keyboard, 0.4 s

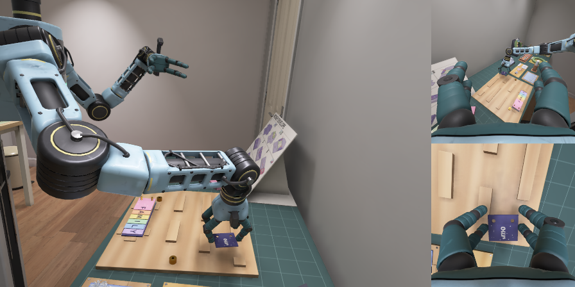R 52 410 587, -5 94 34, 99 -1 17, 50, tips 19 -33 131, 19 33 131, -19 35 131, -19 -35 131. L -170 28 993, 53 16 -83, -83 -8 -55, 112, tips 19 66 131, 19 -66 131, -19 -66 131, -19 66 131. Base. Camera 481, 2 29 96, 100 -7 0

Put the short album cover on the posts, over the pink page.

R> a76 w57 e3 middle 0 -1 0 ring 0 2 0
